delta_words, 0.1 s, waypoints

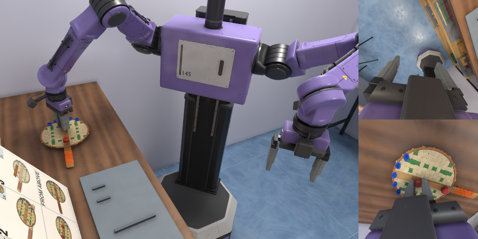R -403 675 877, 0 100 0, 79 0 -62, 20. L 305 486 499, 0 100 0, -95 0 31, 94. Base. Camera 712, 4 58 82, 100 -6 0

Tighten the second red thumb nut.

R down 1 away 1 cw 10 close 20 L left 1 B500500500
